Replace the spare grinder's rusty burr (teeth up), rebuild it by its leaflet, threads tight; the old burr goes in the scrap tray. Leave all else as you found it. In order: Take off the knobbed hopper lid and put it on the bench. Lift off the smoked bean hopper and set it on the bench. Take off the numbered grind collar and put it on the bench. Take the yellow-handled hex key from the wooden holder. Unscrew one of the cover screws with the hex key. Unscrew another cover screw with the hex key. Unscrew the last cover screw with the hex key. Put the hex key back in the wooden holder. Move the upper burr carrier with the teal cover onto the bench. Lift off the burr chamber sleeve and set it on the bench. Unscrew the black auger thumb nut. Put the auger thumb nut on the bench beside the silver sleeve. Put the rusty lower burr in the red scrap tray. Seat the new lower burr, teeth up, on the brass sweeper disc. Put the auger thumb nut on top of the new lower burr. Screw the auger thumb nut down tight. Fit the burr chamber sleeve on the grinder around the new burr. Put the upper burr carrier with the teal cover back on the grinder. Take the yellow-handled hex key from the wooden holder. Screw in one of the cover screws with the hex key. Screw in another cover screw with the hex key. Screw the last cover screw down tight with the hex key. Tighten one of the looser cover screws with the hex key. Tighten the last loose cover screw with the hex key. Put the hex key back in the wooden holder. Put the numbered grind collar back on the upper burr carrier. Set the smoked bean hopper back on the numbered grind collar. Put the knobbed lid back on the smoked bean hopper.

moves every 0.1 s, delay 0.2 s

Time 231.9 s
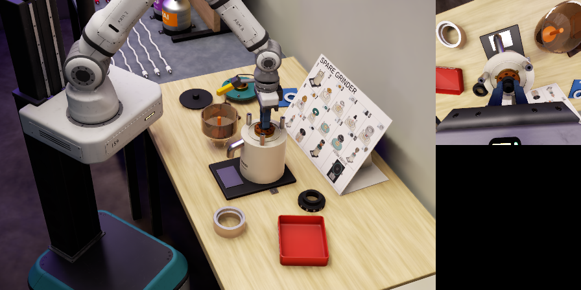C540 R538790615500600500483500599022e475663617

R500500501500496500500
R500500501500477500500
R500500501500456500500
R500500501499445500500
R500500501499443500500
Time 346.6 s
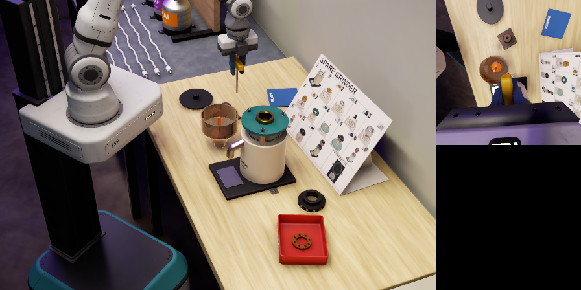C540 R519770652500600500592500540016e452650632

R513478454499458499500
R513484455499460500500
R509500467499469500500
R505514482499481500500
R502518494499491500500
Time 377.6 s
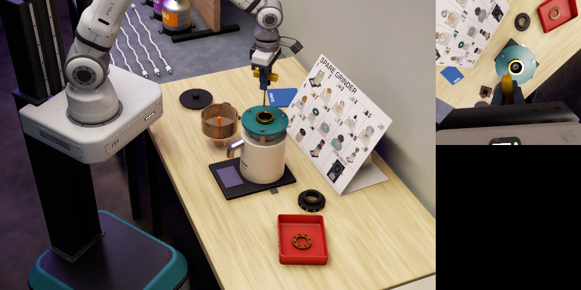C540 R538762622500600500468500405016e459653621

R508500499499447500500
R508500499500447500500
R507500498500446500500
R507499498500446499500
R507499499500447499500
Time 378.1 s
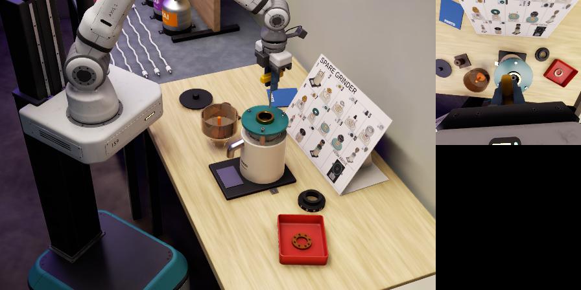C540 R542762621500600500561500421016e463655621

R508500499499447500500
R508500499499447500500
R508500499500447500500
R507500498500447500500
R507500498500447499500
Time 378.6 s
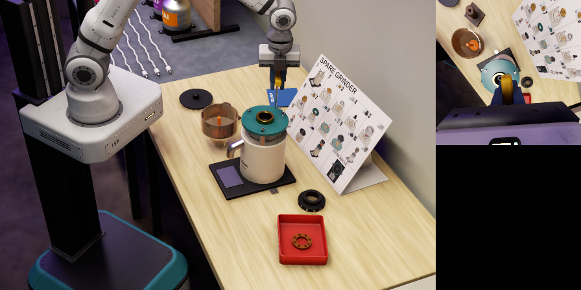C540 R546762621500600500600500508016e466656621

R508500499500447499500
R508499499499447500500
R507500499499450500500
R505503499500464500500
R502505499500480500500
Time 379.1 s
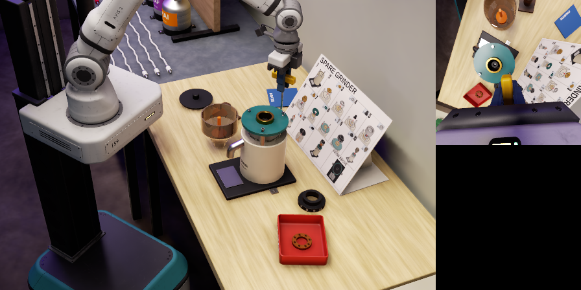C540 R550762620500600500549500587016e469658620

R501504500500491500500
hold
hold
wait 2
R500501500
R500502501
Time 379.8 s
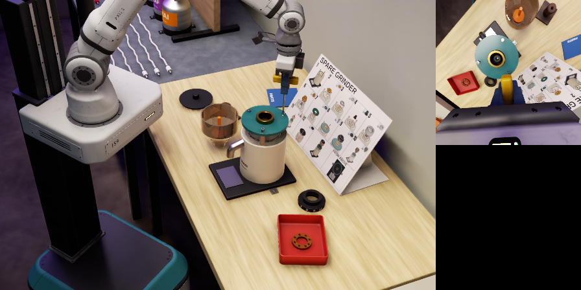C540 R551763620500600500524500597016e470660620

R500505501
R500506500
R500504500
hold
hold
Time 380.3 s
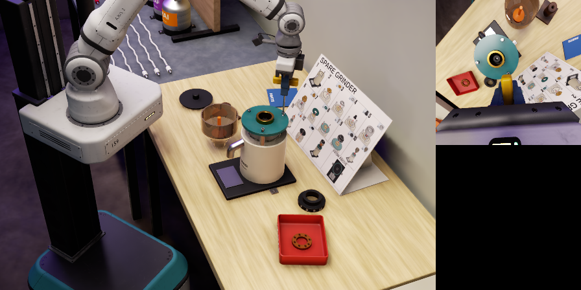C540 R552765620500600500524500597016e471660620

R500504500501523500500
R500505500501546500500
R500505501500556500500
R500503501500556500500
R500503501501556500500
R500503500501557500500
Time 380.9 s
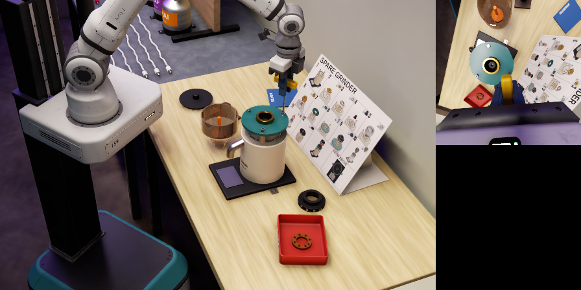C540 R552765620500600500570500572016e471660620

R500503500501557500500
R500503501501557500500
R501503501501557500500
R501503501501556501500
R501503501501556500500
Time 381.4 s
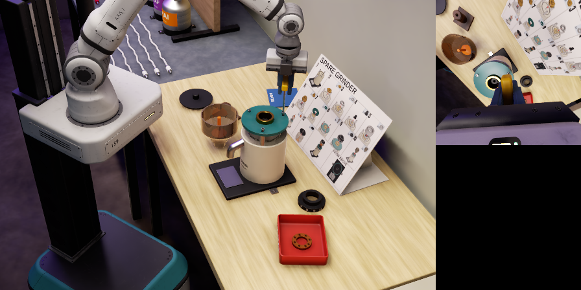C540 R551765620501600500597499476016e471660620

R500503500501557500500
R500503500501557499500
R501503500501557500500
R501503500501557500500
R501503500501557500500
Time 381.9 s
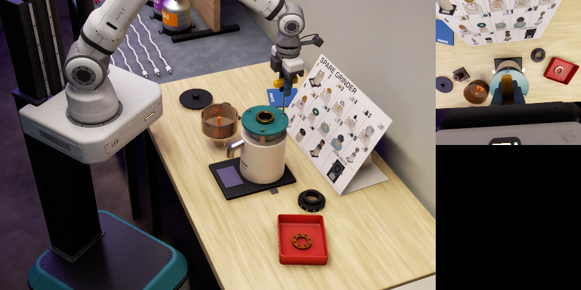C540 R552765620500600500528500404016e471660620

R500503500500556500500
R500503500500556500500
R500503500500557500500
R500502500501557499500
R500502500501557499500
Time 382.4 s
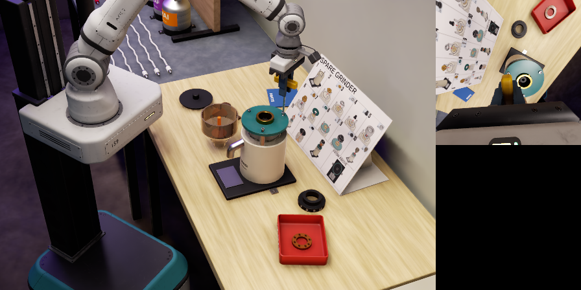C540 R552765620500600500432500427016e472660620

R500502500500557500500
R501502500500556500500
R500502500500556500500
R500502500501557500500
R500502500501557500500
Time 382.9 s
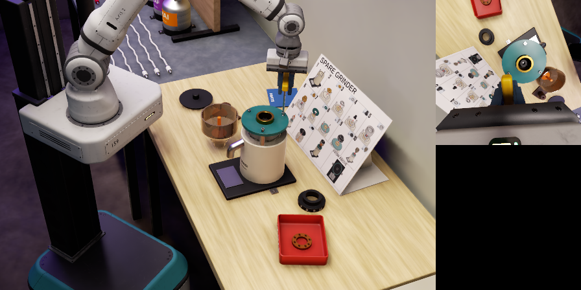C540 R552765620500600500405500532016e471660620

R500502500500557500500
R500502500500553500500
R500502500500533500500
R500502500500513500500
hold
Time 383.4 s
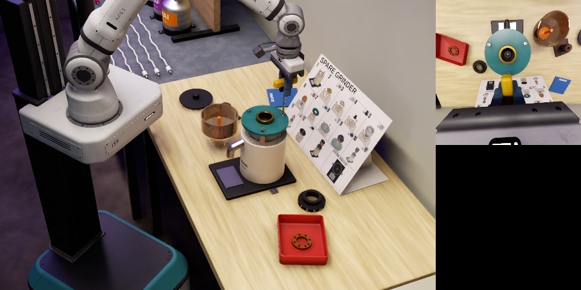C540 R552765620500600500468500595016e471660620

hold
R500498500
R500495500500496500500
R500495500500477500500
R500497500500457500500
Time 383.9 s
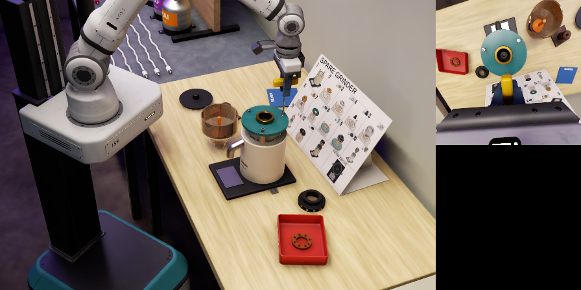C540 R552765620500600500477500597016e471660620

R500499500500447500500
R500500500500445500500
R500500500500445500500
R500500500500445500500
R500500500500445500500
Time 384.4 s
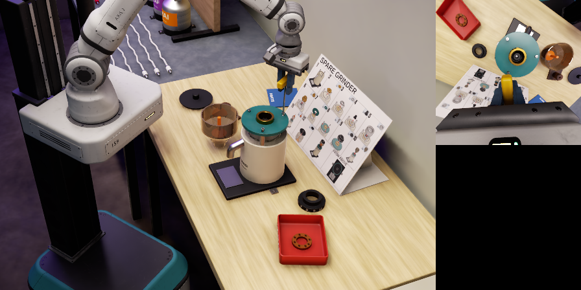C540 R552764620500600500413500550016e471660620

R500500500500445500500
R500500500499445500500
R500500500499445500500
R500500500500445500500
R500499500500445500500
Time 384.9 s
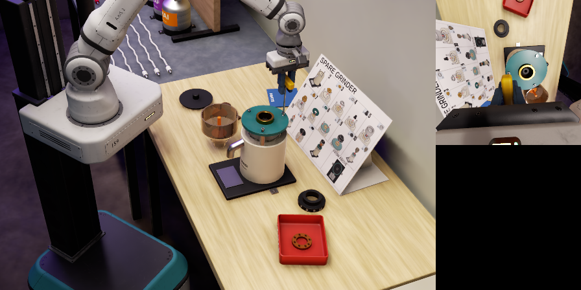C540 R552764620500600500412500453016e471660620

R500499500500445500500
R499500501500445500500
R499500500500445500500
R500500500499444500500
R500499500499445500500
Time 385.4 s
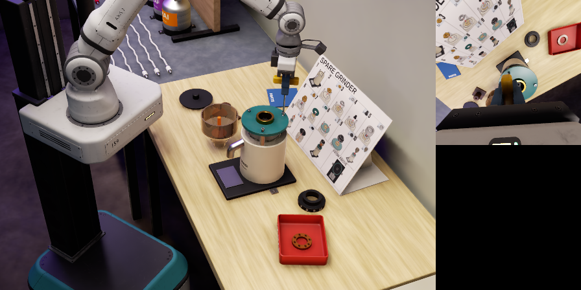C540 R552764620500600501504501400016e471660620

R500500500500445500500
R500500500500445500500
R500500500500445500500
R500499501500445500500
R499499500500445499500
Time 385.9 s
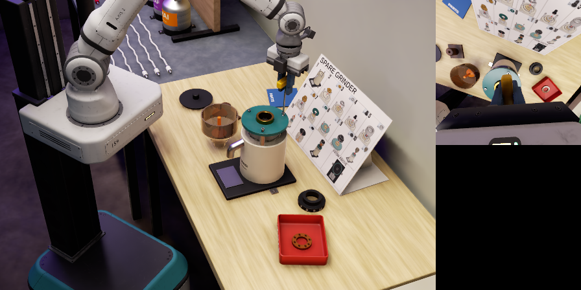C540 R552764620500600500582500443016e471660620

R499500500500445499500
R499500500499444500500
R500500500499444500500
R500500500500449500500
R500503499500468500500
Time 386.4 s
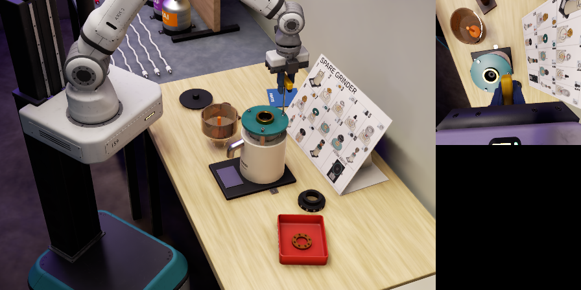C540 R552764620500600500587500550016e471660620

R500506500500492500500
R500506500500520500500
R500503500500543500500
R500503500501554500500
R500503500501556500500
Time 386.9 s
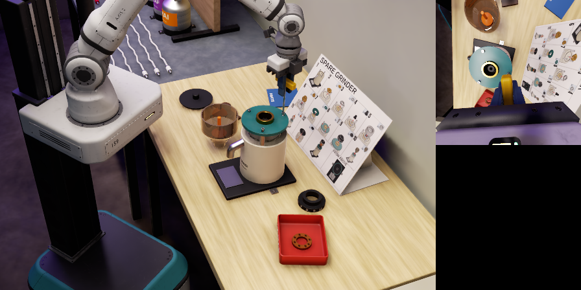C540 R552765620500600500583500556016e471660620

R500502501500556500500
R500502501500556500500
R500502501501556500500
R500502500501556500500
R501502500501556500500
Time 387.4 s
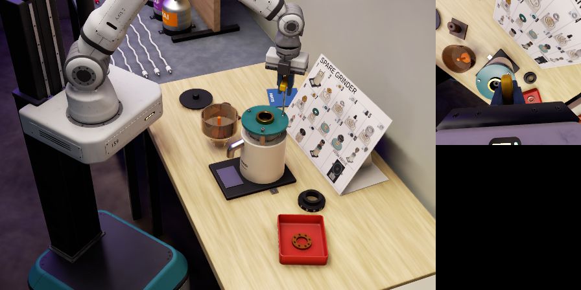C540 R551766620500600499591499459016e471660620

R501502500501556500500
R500502500501556500500
R500502500501556500500
R500502500501557500500
R501502500500557500500
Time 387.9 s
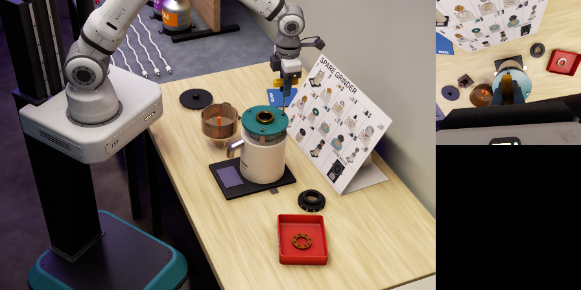C540 R552766620500600500513500401016e471660620

R500502500500556500500
R500502500500556500500
R500502500501556500500
R500502500501556500500
R500502500500556500500
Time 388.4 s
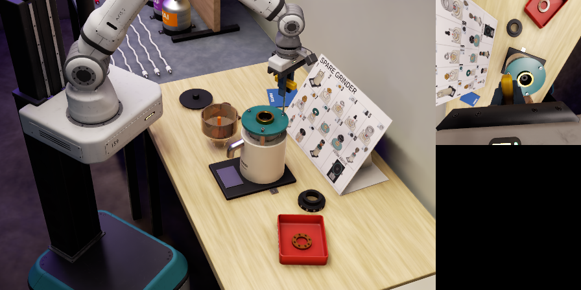C540 R552766620500600500416500445016e472660620

R500502500500556500500
R500502500500556500500
R500502500500557500500
R500502500500557500500
R500502500500556500500
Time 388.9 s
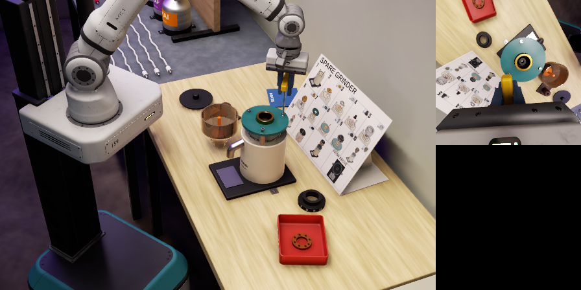C540 R552766620500600500406500533016e471660620

R500502500500556500500
R500502500500552500500
R500502500500533500500
R500502500500513500500
hold
